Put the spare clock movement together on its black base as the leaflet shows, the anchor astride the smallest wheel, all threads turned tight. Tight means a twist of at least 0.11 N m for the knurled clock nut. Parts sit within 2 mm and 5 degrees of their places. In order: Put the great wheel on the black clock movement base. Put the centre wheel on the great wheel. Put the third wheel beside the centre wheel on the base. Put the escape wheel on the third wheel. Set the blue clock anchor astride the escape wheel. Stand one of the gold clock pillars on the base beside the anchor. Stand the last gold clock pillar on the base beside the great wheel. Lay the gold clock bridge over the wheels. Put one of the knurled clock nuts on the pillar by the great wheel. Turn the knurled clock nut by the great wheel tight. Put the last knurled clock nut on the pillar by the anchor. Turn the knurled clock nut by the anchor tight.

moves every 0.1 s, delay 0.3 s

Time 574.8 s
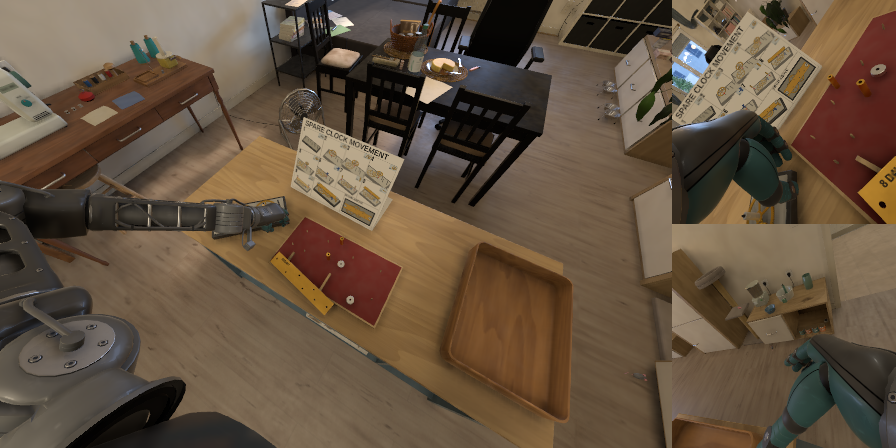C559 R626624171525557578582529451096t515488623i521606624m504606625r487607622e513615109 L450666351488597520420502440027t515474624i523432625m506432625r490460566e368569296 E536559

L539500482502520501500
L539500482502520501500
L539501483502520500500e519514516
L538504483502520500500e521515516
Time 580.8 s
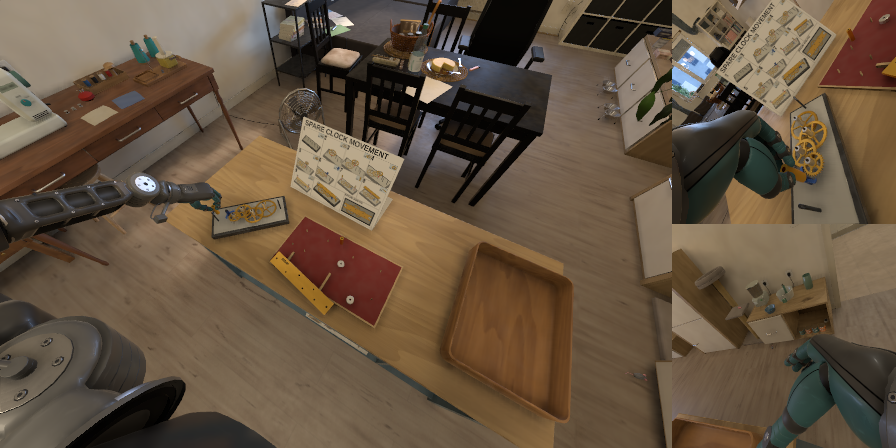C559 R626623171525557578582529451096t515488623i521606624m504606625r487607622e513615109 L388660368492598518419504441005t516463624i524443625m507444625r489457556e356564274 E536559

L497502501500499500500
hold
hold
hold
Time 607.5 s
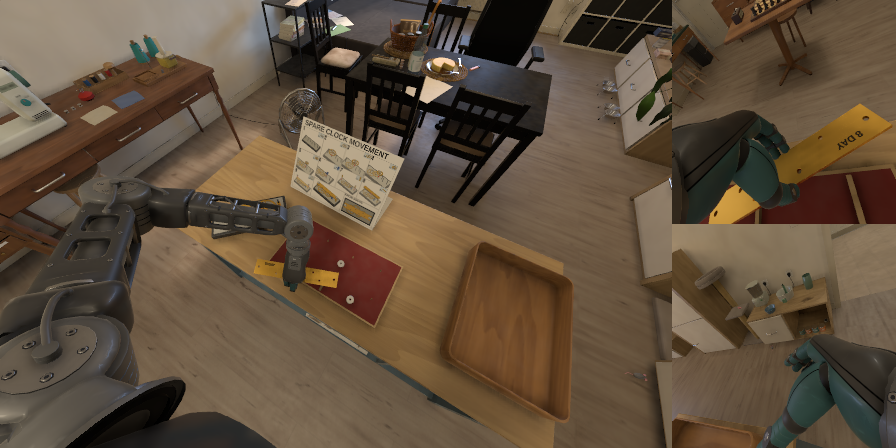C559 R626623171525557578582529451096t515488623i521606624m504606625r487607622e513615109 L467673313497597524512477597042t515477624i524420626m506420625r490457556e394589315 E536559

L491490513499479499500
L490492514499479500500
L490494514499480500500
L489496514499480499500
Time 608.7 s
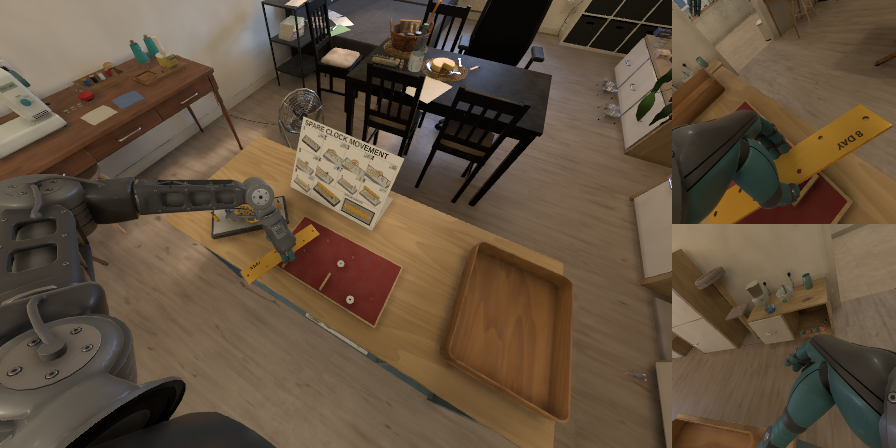C559 R626623171525557578582529451096t515488623i521606624m504606625r487607622e513615109 L455665328485598510432482571042t515477624i524420626m506420625r490457556e377578305 E536559

L488498514500480498500
L490498512500483499500
L495499507500490499500
hold
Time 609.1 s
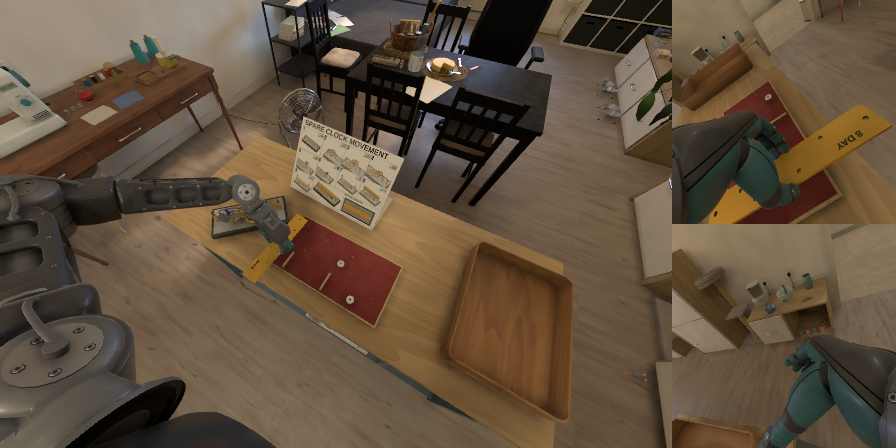C559 R626623171525557578582529451096t515488623i521606624m504606625r487607622e513615109 L450665334485599504414484549042t515477624i524420626m506420625r490457556e373575302 E536559

hold
hold
L495498506500492500500
L490498512500484499500
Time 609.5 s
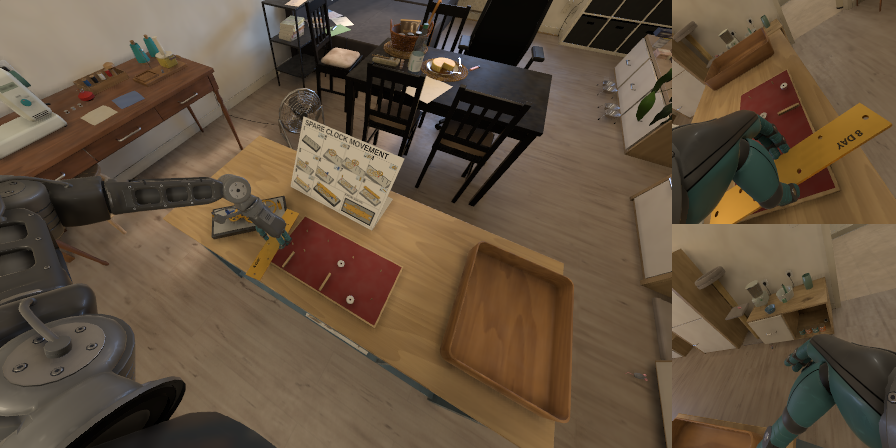C559 R626623171525557578582529451096t515488623i521606624m504606625r487607622e513615109 L447665337486599502407486535042t515477624i524420626m506420625r490457556e371573300 E536559

L487498515500479499500
L488498515500479499500
L489498514500480499500
L489499514501480498500
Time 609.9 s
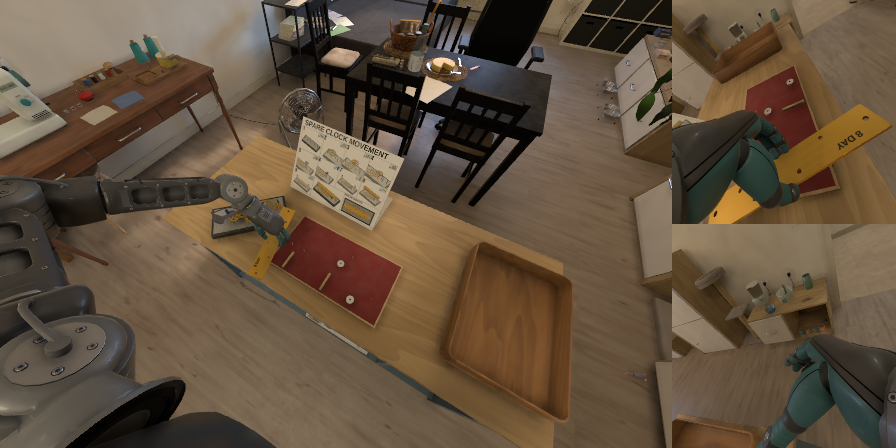C559 R626623171525557578582529451096t515488623i521606624m504606625r487607622e513615109 L446665339486599500404486525042t515477624i524420626m506420625r490457556e370572299 E536559

L488499514501479498500
L488499514501479499500t504471491m499515497
L488498515501480499500
L489498514501480499500
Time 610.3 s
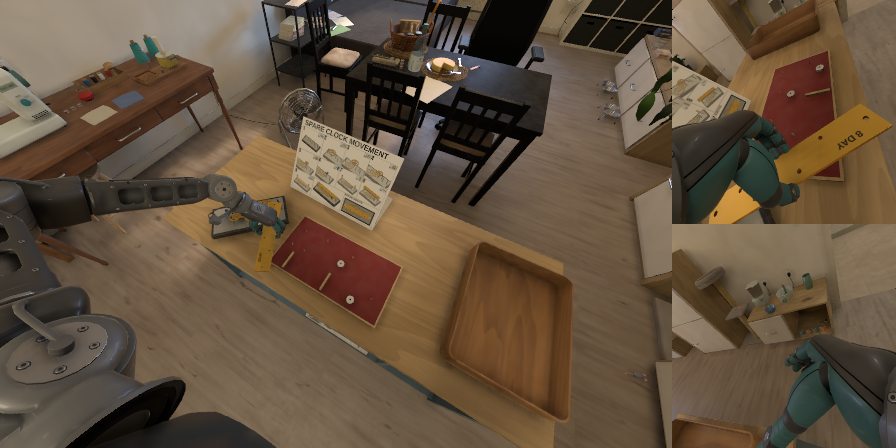C559 R626623171525557578582529451096t515488623i521606624m504606625r487607622e513615109 L441665345488599497401488496042t515477624i524420626m506420625r490457556e368569296 E536559

L488498515501480499500
L488498514501480499500
L488498514501480499500
L488498514501479499500
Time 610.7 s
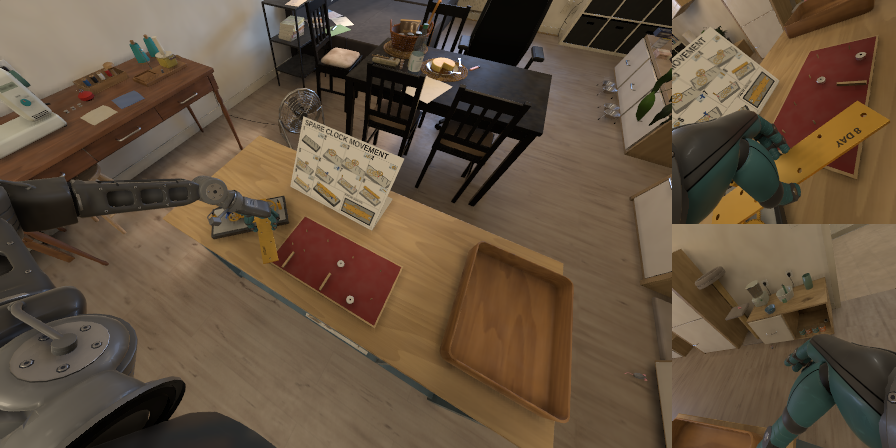C559 R626623171525557578582529451096t515488623i521606624m504606625r487607622e513615109 L436665351491599495406490467042t516478624i524420626m506421626r490457556e366566293 E536559

L488498515502479499500
L488498515502479499500e497499496
L489498514502480499500t501471490m500514496
L489498514501480499500
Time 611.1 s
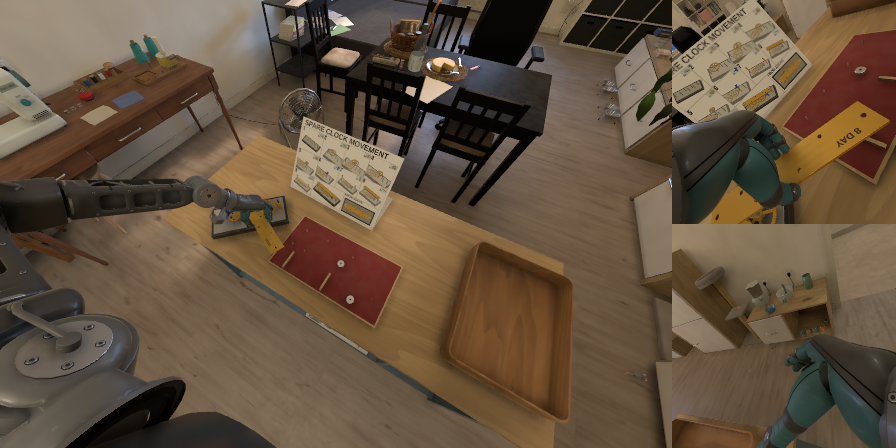C559 R626623171525557578582529451096t515488623i521606624m504606625r487607622e513615109 L431665356495600494419492441042t517478624i524420626m506421626r490457556e365564292 E536559

L488499514501479500500
L488498515502479500500
L488498515502479500500
L488498514502479500500
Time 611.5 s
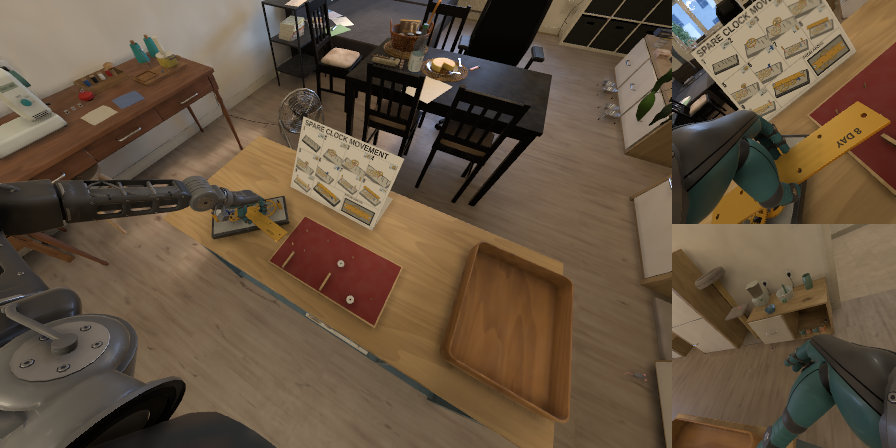C559 R626623171525558578582529451096t515488623i521606624m504606625r487607622e513615109 L427665362498600495439494421042t516478624i524420626m506421626r490457556e364564291 E536559

L489498514502479500500
L489499514502479500500
L489500514501479500500
L489499515501480500500
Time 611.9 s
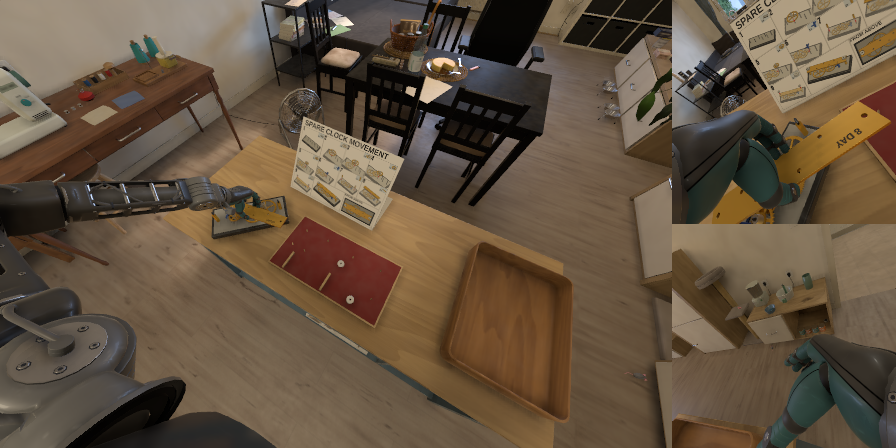C559 R626623171525557578582529451096t515488623i521606624m504606625r487607622e513615109 L422665367499600496465496406042t516477624i524420626m506420626r490457556e364565291 E536559

L489499515502480501500
L489501514502480501500
L491504511502480501500
L493506508501483501500
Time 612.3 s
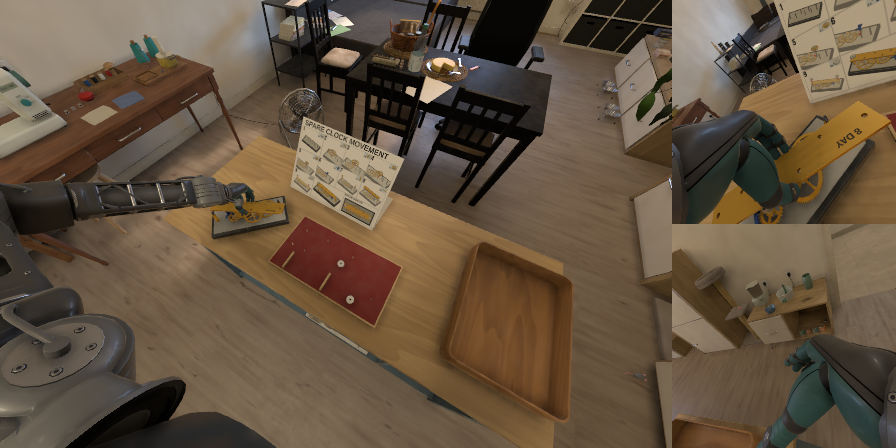C559 R626623171525557578582529451096t515488623i521606624m504606625r487607622e513615109 L417666373501600498494498400042t516477624i524420626m506420626r490457556e366567293 E536559

L496504504501489501500
hold
hold
hold
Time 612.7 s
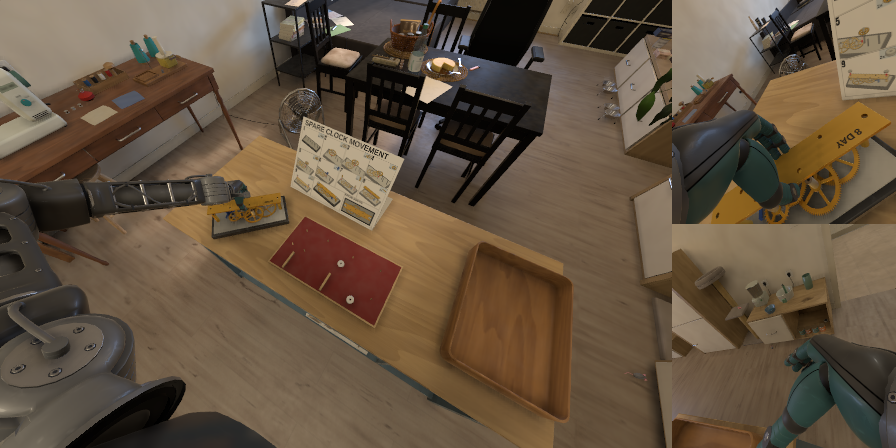C559 R626623171525557578582529451096t515488623i521606624m504606625r487607622e513615109 L413668378500600500521500402042t516477624i524420626m506420626r490457556e368570296 E536559

L500499501
L500500501
L500501500500501502500
L499502500
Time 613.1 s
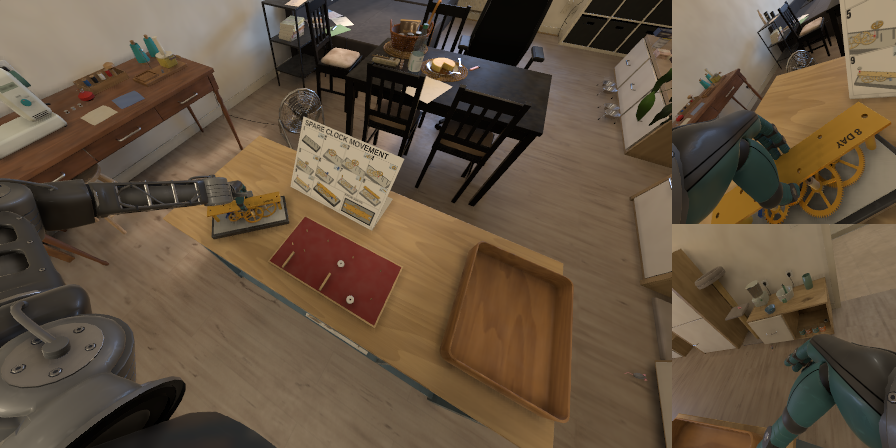C559 R626623171525557578582529451096t515488623i521606624m504606625r487607622e513615109 L413668378499600501525501403042t516477624i524420626m506420626r490457556e369570297 E536559

L499502500499501502500
L499502501t501472491m500515496
L500502501500500501500
L500502501
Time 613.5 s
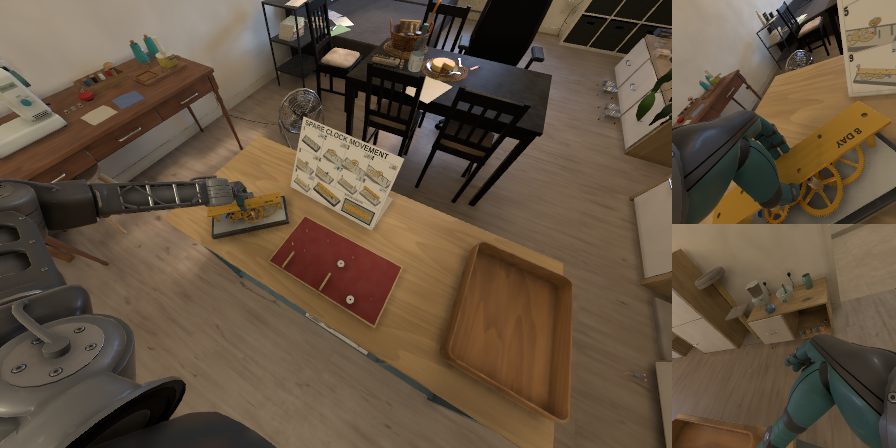C559 R626623171525557578582529451096t515488623i521606624m504606625r487607622e513615109 L413670378498600501524501403042t516477624i524420626m506420626r490457556e369571297 E536559

L500501500
L500501500
L500502500
L500498500
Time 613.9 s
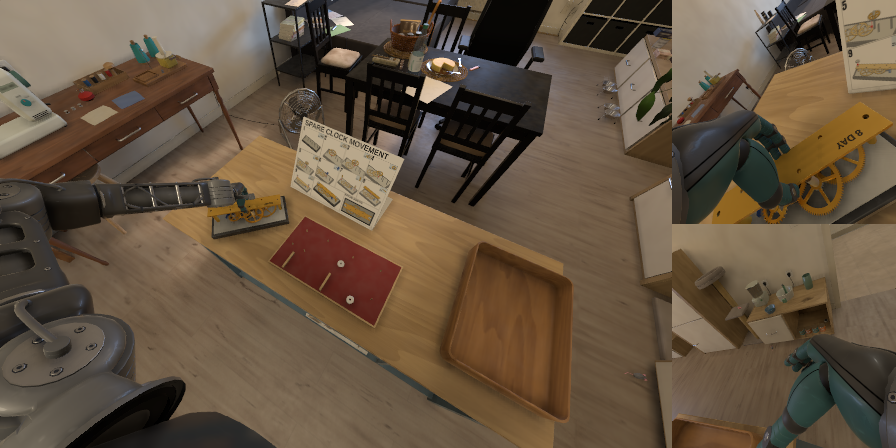C559 R626623171525557578582529451096t515488623i521606624m504606625r487607622e513615109 L413671378496600500524501403042t515478624i524421626m507420626r490457556e370572298 E536559

hold
hold
hold
hold
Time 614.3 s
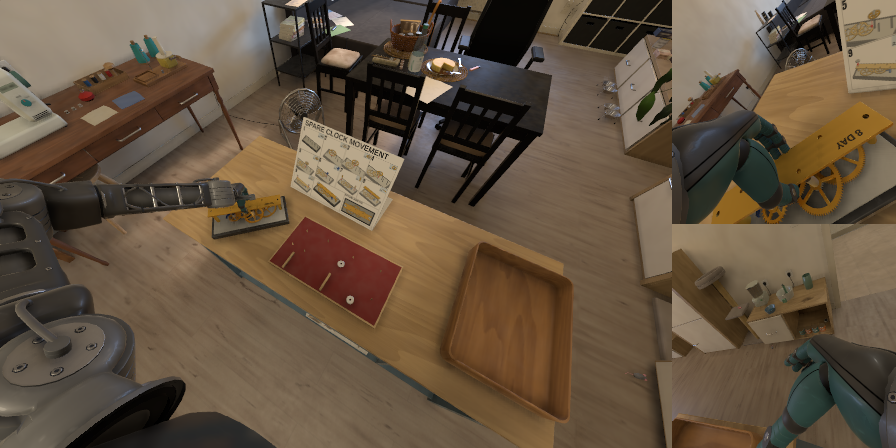C559 R626624171525557578582529451096t515488623i521606624m504606625r487607622e513615109 L413671378496600500524501403042t515478624i524421626m507420625r490457556e370572298 E536559

hold
Lt503471491
L500499500
L500499499500499500500
L501499499
L501499498
hold
L500499500500499500500
hold
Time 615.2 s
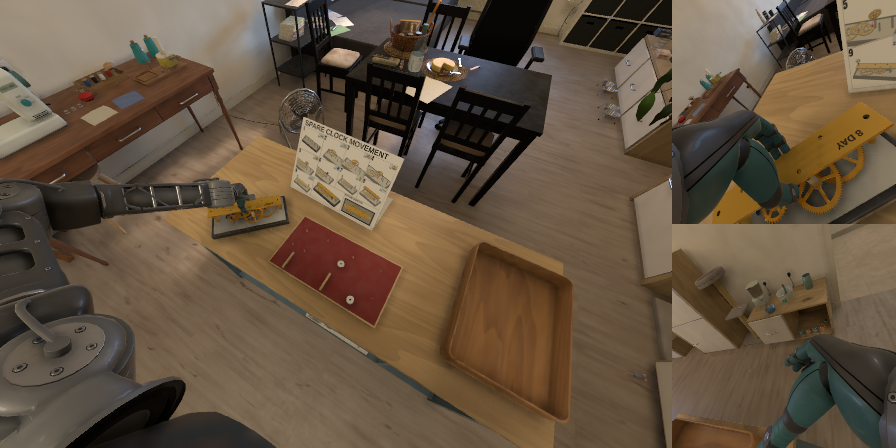C559 R626623171525557578582529451096t515488623i521606624m504606625r487607622e513615109 L413671377496600500524501403042t515478624i524421626m507420625r490457556e370572298 E536559

hold
L499499502
L499499503500499500500
L499499504t504471491
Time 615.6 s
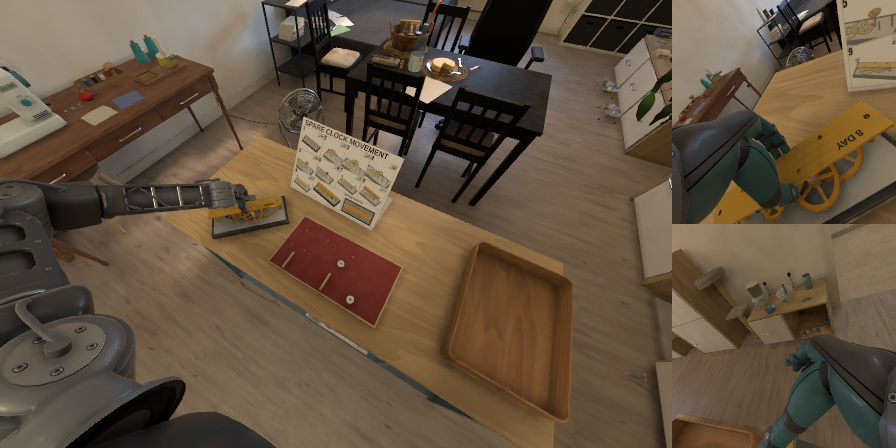C559 R626623171525557578582529451096t515488623i521606624m504606625r487607622e513615109 L413672377496600500525501403042t515478624i524421626m507420626r490457556e370572298 E536559

L500498504
L500498503
L500499502500499500500
L500499501
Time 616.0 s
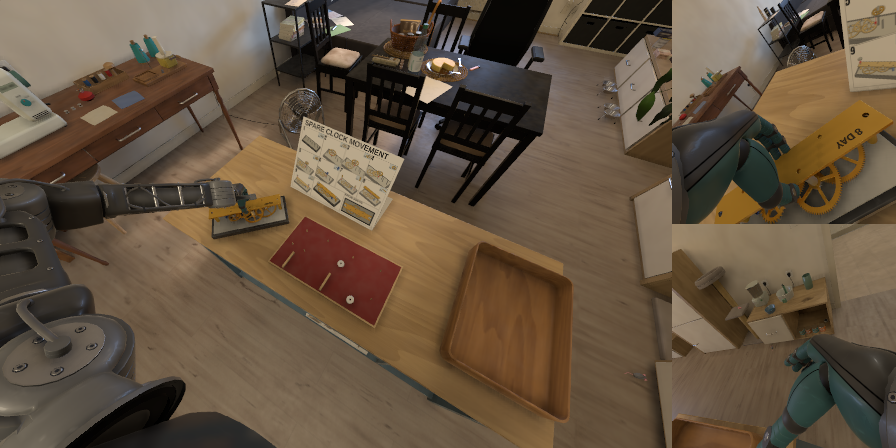C559 R626623171525557578582529451096t515488623i521606624m504606625r487607622e513615109 L413672378496600500526500403042t515478624i524421626m507421626r490457556e370572299 E536559

hold
L500498500
L500499500
hold
hold
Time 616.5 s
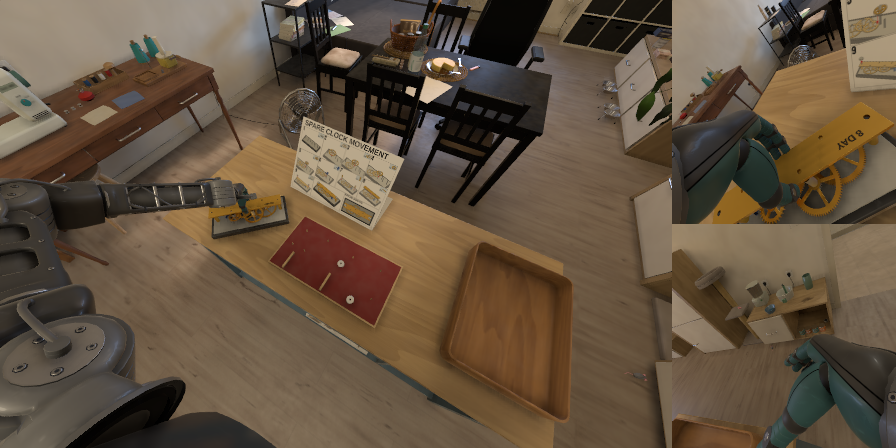C559 R626623171525557578582529451096t515488623i521606624m504606625r487607622e513615109 L413672378496600499527500404042t515478624i524421626m507421626r490457556e370573299 E536559

hold
L500499501
L500502501
L500504501
L500504500
L500504500
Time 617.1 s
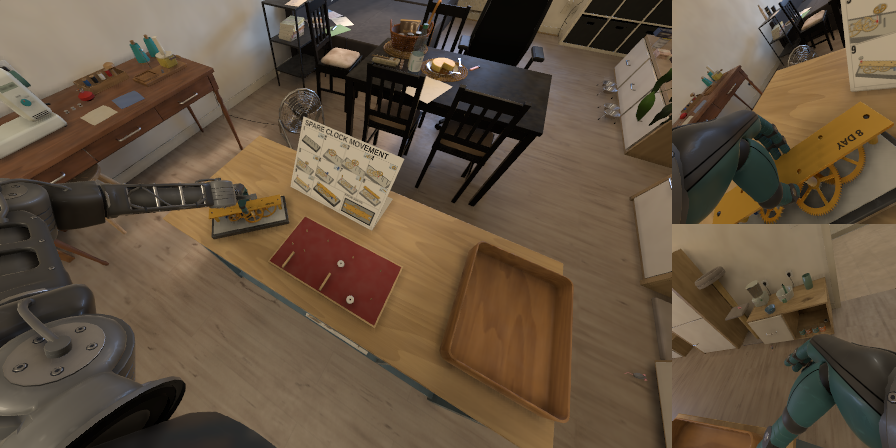C559 R626623171525557578582529451096t515488623i521606624m504606625r487607622e513615109 L413673378496600499527500404042t515478624i524421626m507421626r490457556e370573299 E536559

L500505500
L500498500
hold
hold
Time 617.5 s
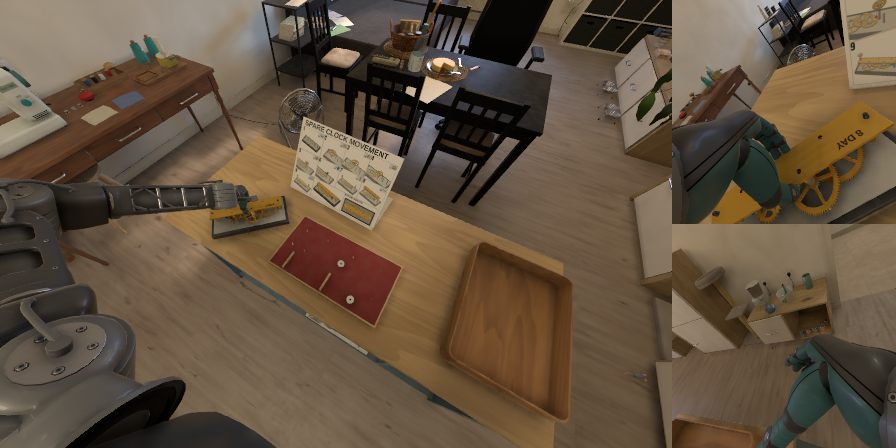C559 R626623171525557578582529451096t515488623i521606624m504606625r487607622e513615109 L413675378497600500527501404042t515478624i524421626m507421625r490457556e371574300 E536559

Lt505471491
hold
hold
hold
hold
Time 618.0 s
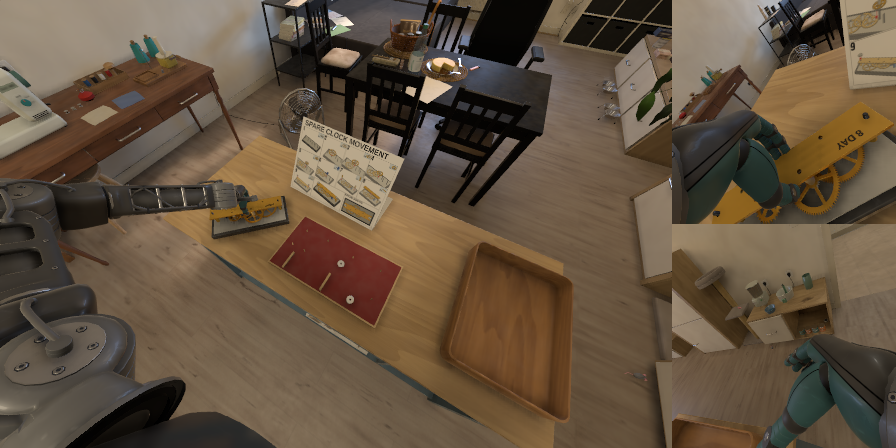C559 R626623171525557578582529451096t515488623i521606624m504606625r487607622e513615109 L413674378496600500527500404042t516478624i524421626m507421625r490457556e371574300 E536559

L500499500
hold
L500499499
hold
hold
hold
L500500500
L500500501
hold
L499499501
hold
hold
L500499501
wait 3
L500498500
L500498499
L500499499
L500499499
hold
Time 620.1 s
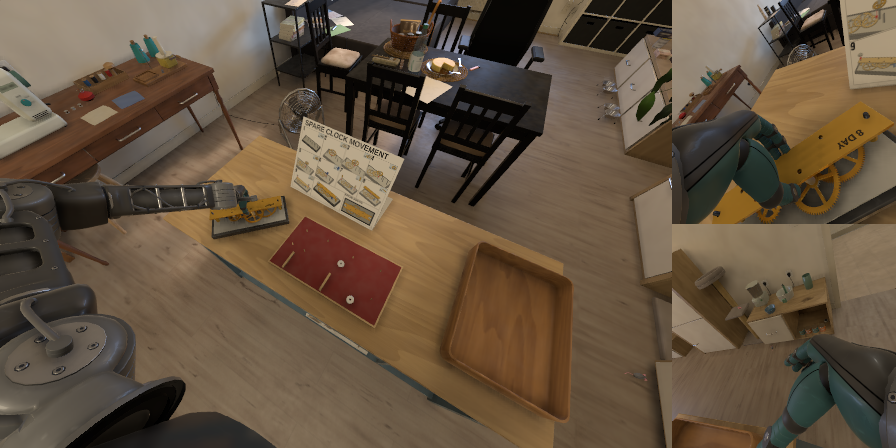C559 R626623171525557578582529451096t515488623i521606624m504606625r487607622e513615109 L413674378496600499527500404042t516478624i524421626m507421625r490457556e371574299 E536559

hold
L500500500
hold
L500499501
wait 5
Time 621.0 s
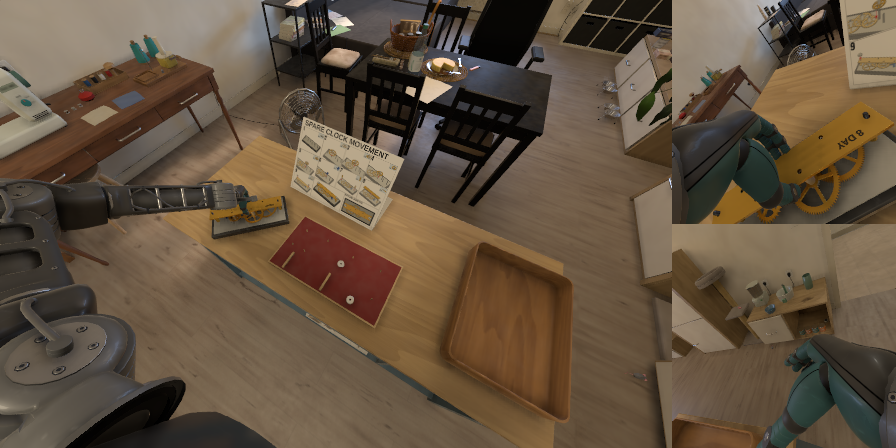C559 R626623171525557578582529451096t515488623i521606624m504606625r487607622e513615109 L413675378496600499527500404042t516478624i524421626m507421625r490457556e371574299 E536559

hold
L499499501
hold
L499499502
hold
L499499502
hold
L499498501
L500498499
L500499497
L499499498
L498499500
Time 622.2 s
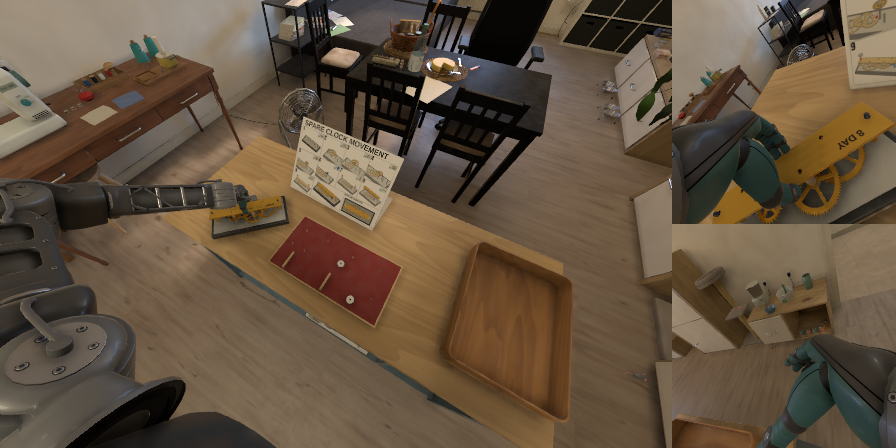C559 R626623171525557578582529451096t515488623i521606624m504606625r487607622e513615109 L412674378497600499526500404042t516478624i524421626m507421625r490457556e371574299 E536559

hold
L498499502
hold
L499499503t503471491
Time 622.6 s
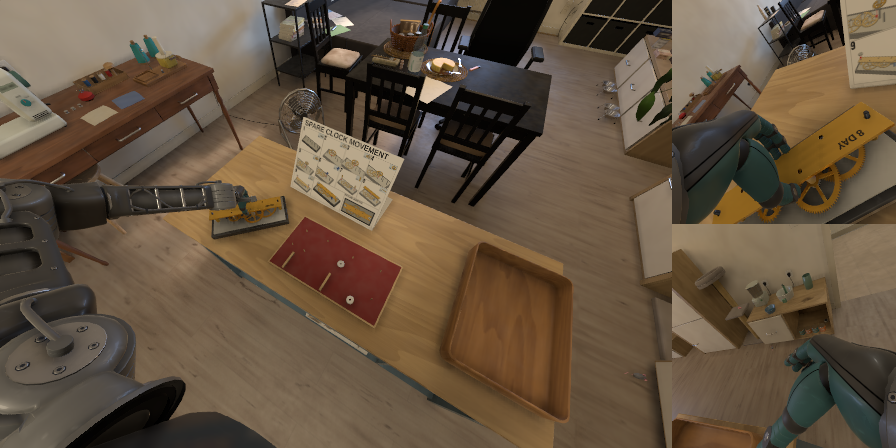C559 R626623171525557578582529451096t515488623i521606624m504606625r487607622e513615109 L412675378497600500526500404042t516478624i524421626m507421625r490457556e371573299 E536559

L500499503
L501499503
L502498503
L502497502
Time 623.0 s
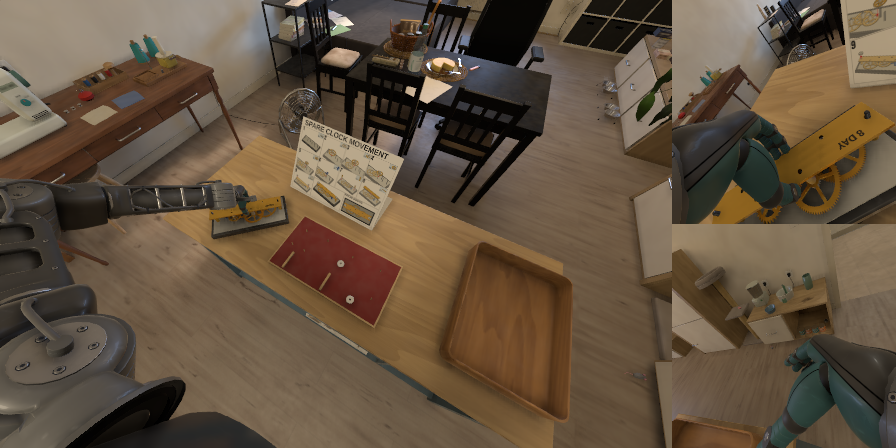C559 R626623171525557578582529451096t515488623i521606624m504606625r487607622e513615109 L412675378497600499526500404042t516478624i524421626m507421625r490457556e371574299 E536559

L502497501
L502498500
L502499499
L501500499
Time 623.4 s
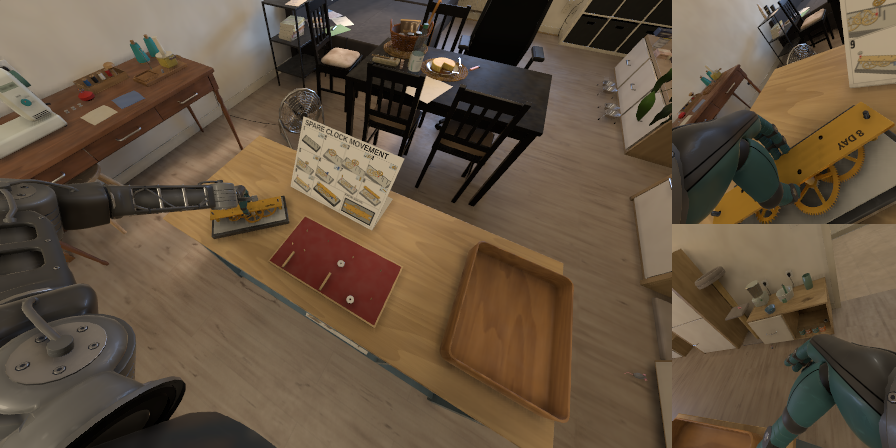C559 R626623171525558578582529451096t515488623i521606624m504606625r487607622e513615109 L413675378496600499527500404042t516478624i524421626m507421625r490457556e371574300 E536559

L500500498
L499500499
L499500500
L499500501
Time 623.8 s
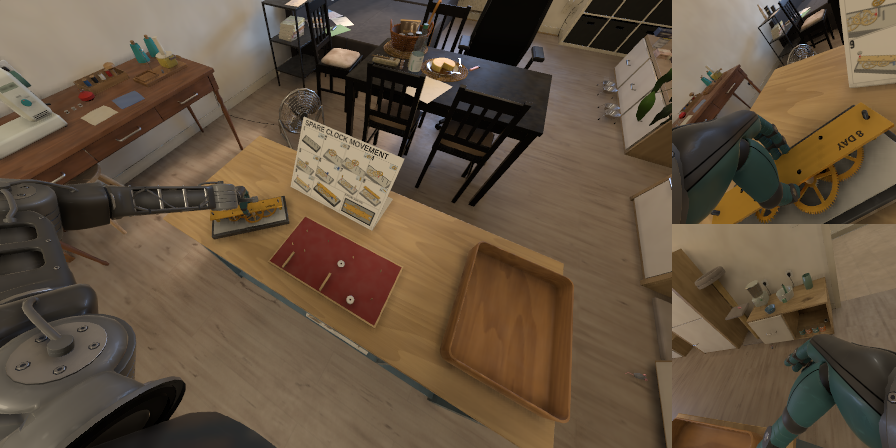C559 R626623171525557578582529451096t515488623i521606624m504606625r487607622e513615109 L413676378496600500527501404042t515478624i524421626m507421625r490457556e371574300 E536559

hold
hold
hold
hold
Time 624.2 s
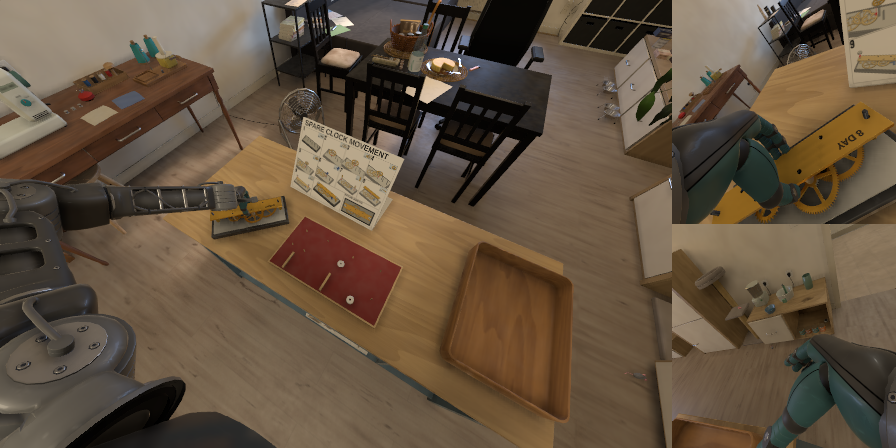C559 R626623171525557578582529451096t515488623i521606624m504606625r487607622e513615109 L413676378497600500527500404042t516478624i524421626m507421625r490457556e371574300 E536559

hold
L500501501t502482496i499509499m499509498
Lt500497500i500501500m500502500
Lt500502500i500498500m500498500
L499500500t500503500i500496500m500496500
Lt500510500i500492500m500492500r500501502
L500500500t500512500r500501505
Lt500508500i500499500m500499500r500501505
Lt500502500r500501506
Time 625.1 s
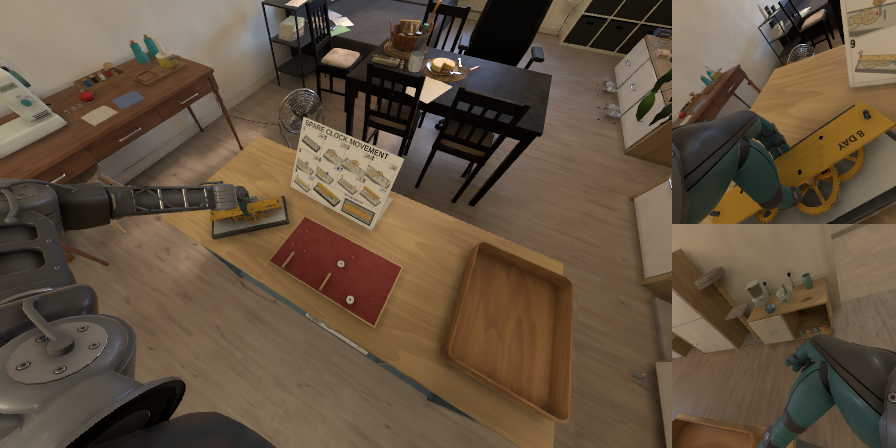C559 R626623171525557578582529451096t515488623i521606624m504606625r487607622e513615109 L412676378496600500527501404049t515482625i524418626m507418626r490457556e371574300 E536559

Lr500501505
L500499500r500501504
L500495500
L500485500
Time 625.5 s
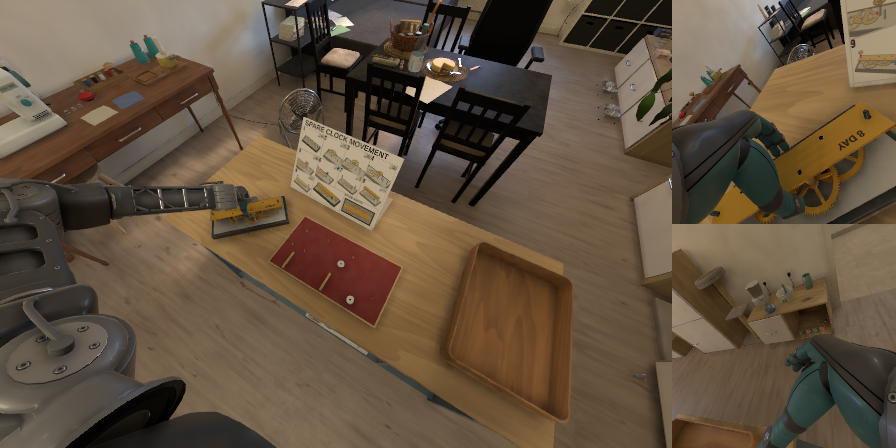C559 R626623171525557578582529451096t515488623i521606624m504606625r487607622e513615109 L413676378496600500527501404061t515492625i524415626m507415626r490459563e371574300 E536559

L505478497500504500500
L517478490500512500500
L529483483500518500500
L536490479500520499500
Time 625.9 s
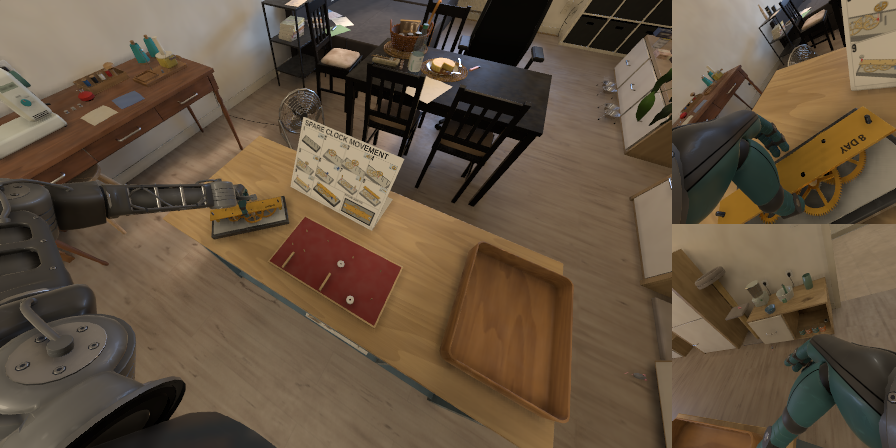C559 R626623171525557578582529451096t515488623i521606624m504606625r487607622e513615109 L413672378496600500527501404060t515491625i524415626m507415626r490460566e371573299 E536559

L538495478500520499500
L539499477500520499500
L540500477500521499500
L540500478500521499500
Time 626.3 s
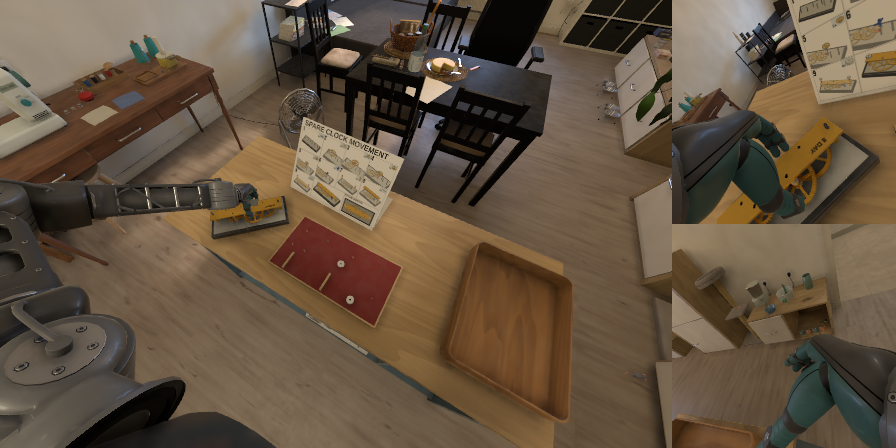C559 R626623171525557578582529451096t515488623i521606624m504606625r487607622e513615109 L424666371497600501502501400060t515491625i524415626m507415626r490460566e368570296 E536559

L540499478500521500500
L539500478499520500500
L539500477499520499500
L539500478499520499500
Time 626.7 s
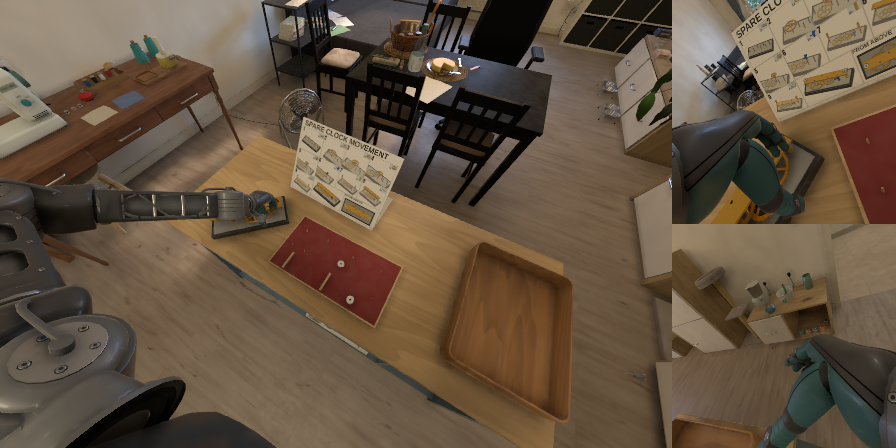C559 R626623171525557578582529451096t515488623i521606624m504606625r487607622e513615109 L441666362498600502473501404060t515491625i524415626m507415626r490460566e369570297 E536559

L539500478500521499500
L540500478500521499500
L540500477500521500500
L539499478499520500500
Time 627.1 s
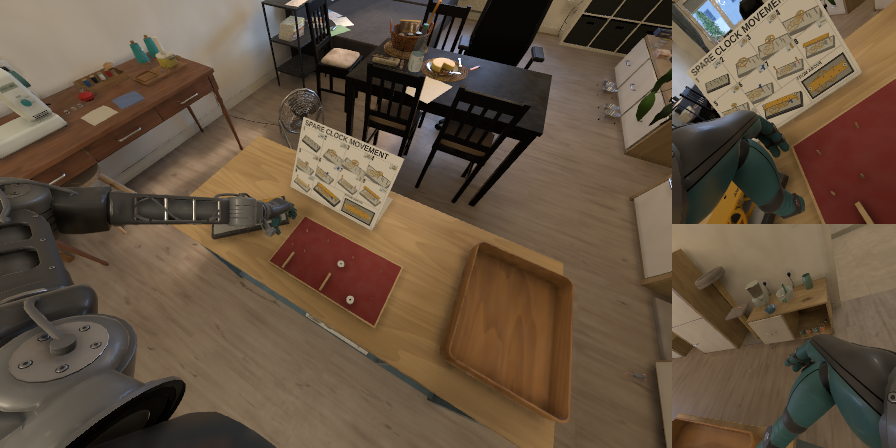C559 R626623171525557578582529451096t515488623i521606624m504606625r487607622e513615109 L457666353498600502447500415060t515491625i524415626m507415626r490460566e371573300 E536559

L539500478499520500500
L539500478500520499500e518511514
L539500478500521499500
L539500479499521500500
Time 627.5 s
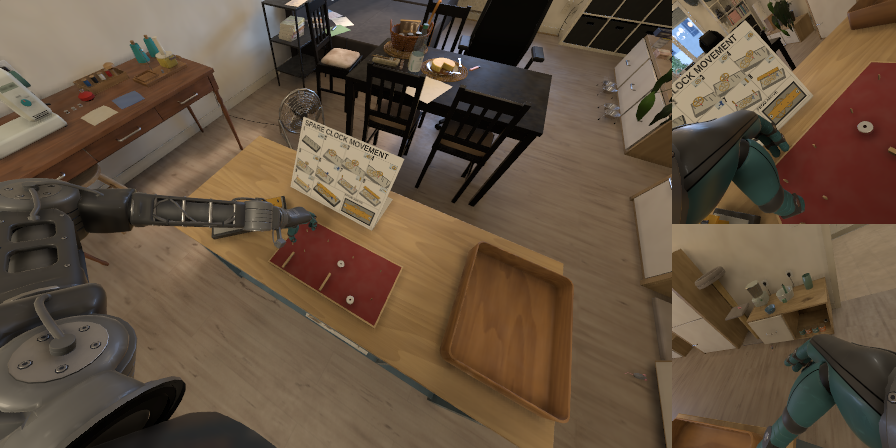C559 R626623171525557578582529451096t515488623i521606624m504606625r487607622e513615109 L473666344499600501425500434060t515491625i524415626m507415626r490460566e376578304 E536559

L538504478499520500500
L537510479500520500500
L533519481500521500500
L526529485499521500500
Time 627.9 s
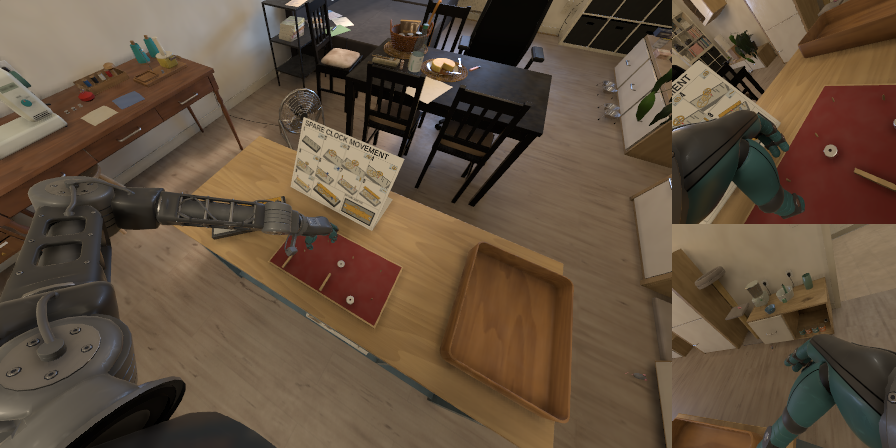C559 R626624171525557578582529451096t515488623i521606624m504606625r487607622e513615109 L490666335499600501409500459060t515491625i524415626m507415626r490460566e384584310 E536559

L518533490499519499500
L509532495500515499500
L503524499500511500500
L500513500500506500500
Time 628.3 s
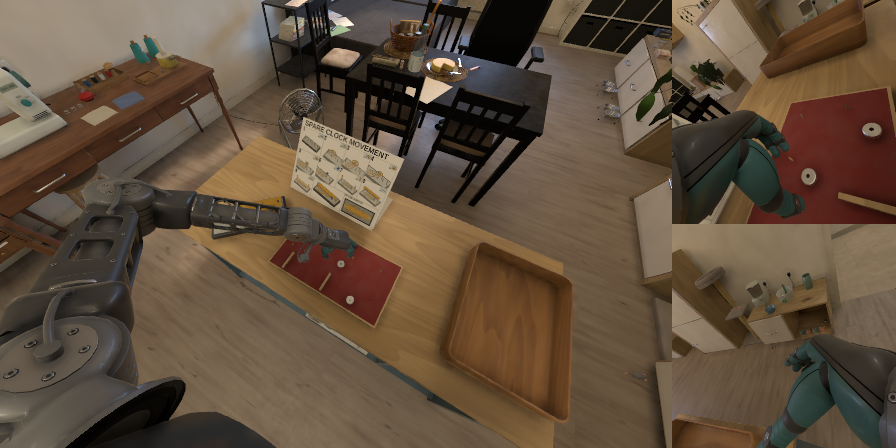C559 R626624171525557578582529451096t515488623i521606624m504606625r487607622e513615109 L502675328499600500401499487060t515491625i524415626m507415626r490460566e395591315 E536559

hold
hold
hold
L500501500t500492500i500509500m499505500
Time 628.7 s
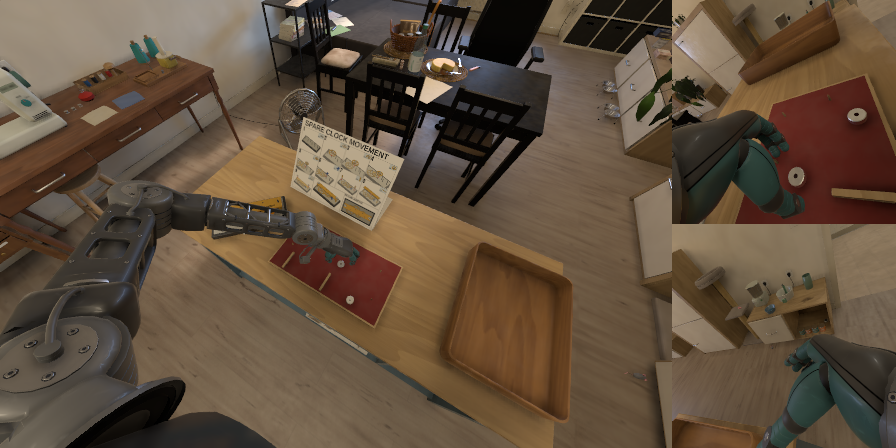C559 R626624171525557578582529451096t515488623i521606624m504606625r487607622e513615109 L504684327500600500400500501060t515491625i524415626m507415626r490460566e401594317 E536559

L500503500t500490500i500510500
L499505500i500504500m500505500
L499506499i500503500m500505500
L500506499t500501500m500501500
L500506499t500494499i499506499m500504499r500500499e504500502
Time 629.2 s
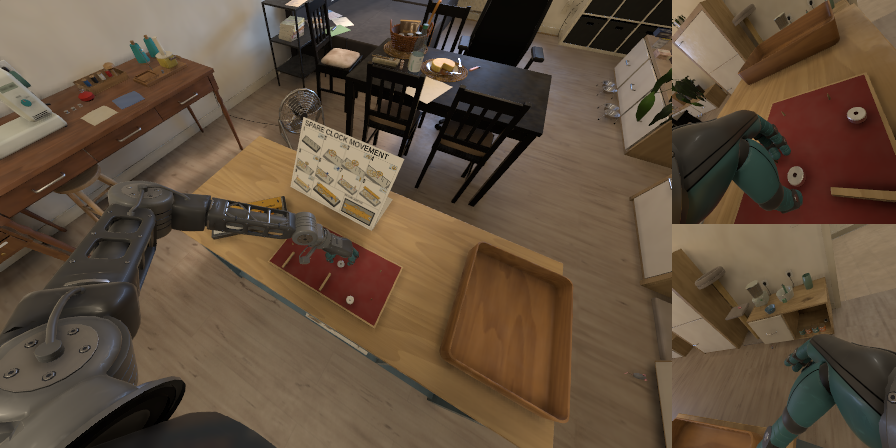C559 R626624171525557578582529451096t515488623i521606624m504606625r487607622e513615109 L504684327500600500400500500047t515483625i524424626m506420626r490460566e401595317 E536559

L500506500t500499500i500501500m500503500r500500501
L500506501i500499500r500500501
L500506500
L501506500t500501500
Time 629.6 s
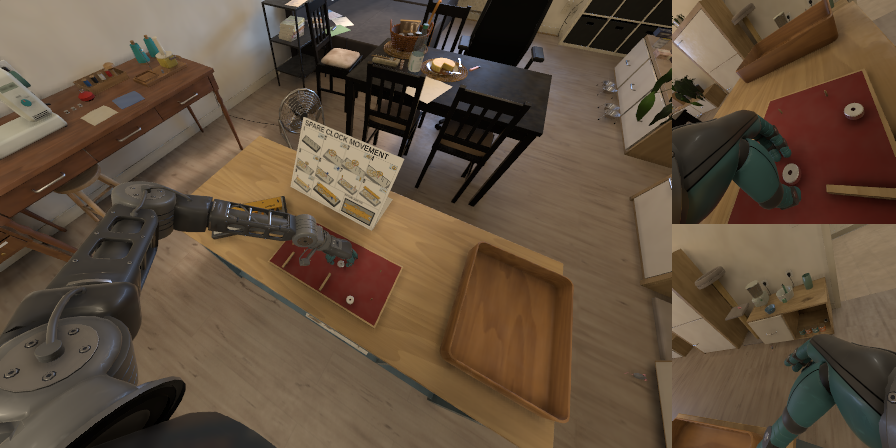C559 R626624171525557578582529451096t515488623i521606624m504606625r487607622e513615109 L503687327500600500400500500038t515479624i523427625m506424625r490460565e402595317 E536559

L501505500
L500505500
L499505500
L499505500
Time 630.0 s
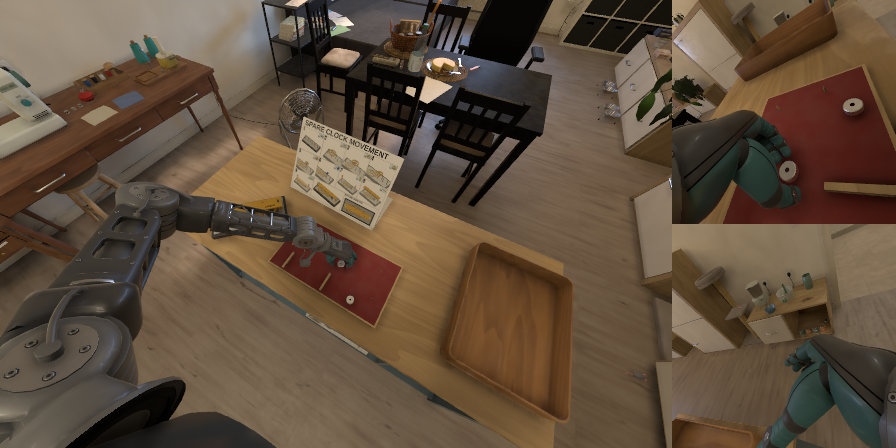C559 R626623171525557578582529451096t515488623i521606624m504606625r487607622e513615109 L504689327500600500400500501040t515481625i524425626m506425626r490460566e403596317 E536559

L500500500
hold
hold
hold
hold
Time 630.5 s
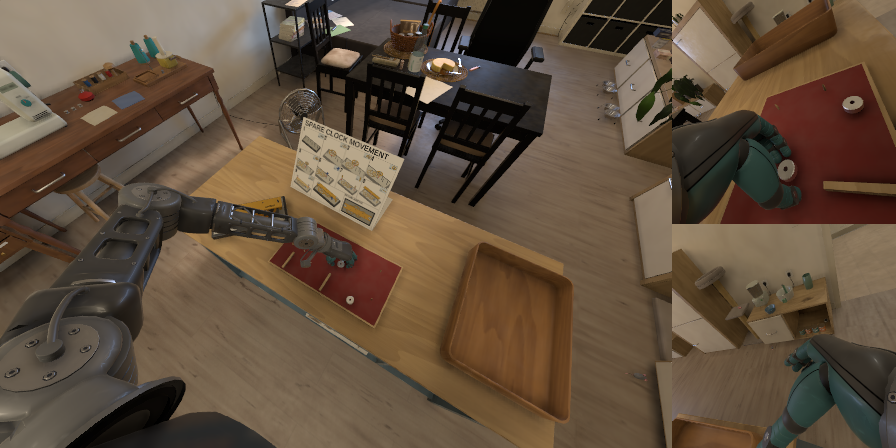C559 R626623171525557578582529451096t515488623i521606624m504606625r487607622e513615109 L504690327500600500400500501040t515481625i524425626m506426626r490460566e404596317 E536559

hold
Lt500495500i500505500m500505500
L500499500t500494500i500506500
L500499500499501500500i500506500m500506500
Lt500495500i500506500m500506500
L500500500500500500500t499495500i500506500m500506500
Lt499495500i500506500m500506500
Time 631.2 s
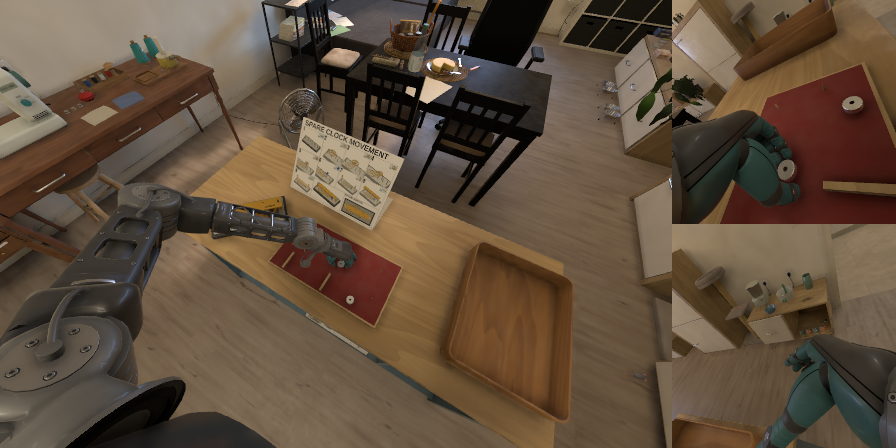C559 R626623171525557578582529451096t515488623i521606624m504606625r487607622e513615109 L504690327500600500400500501031t515476625i524430626m506430626r490460566e404596317 E536559

Lt500495500i500506500m500506500
Lt501497499i500502499m500502499
Lt501491497i499504498m500503497r500500498
Lt501485496i499506498m500505497r500500497
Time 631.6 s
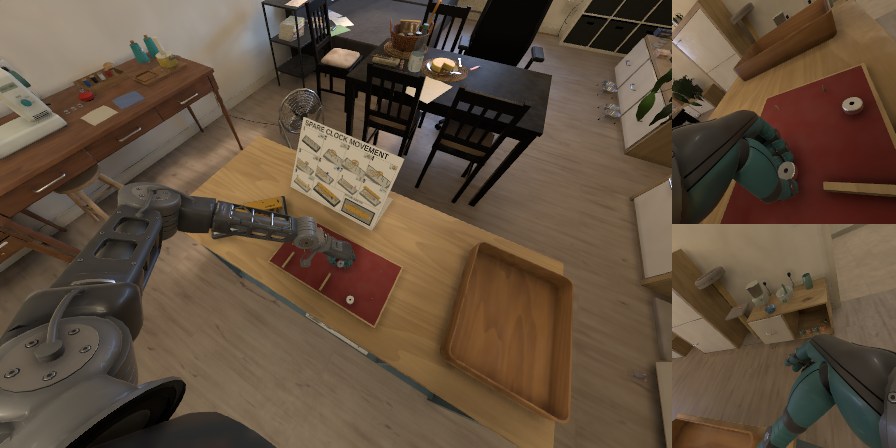C559 R626623171525557578582529451096t515488623i521606624m504606625r487607622e513615109 L504690327500600500400500501020t515472625i524437626m506437626r490460566e404596317 E536559

Lt501485496i499507498m500506498r500500497
Li498508498r500500497
Lt501486496m500507497r500500497
Lr500500497
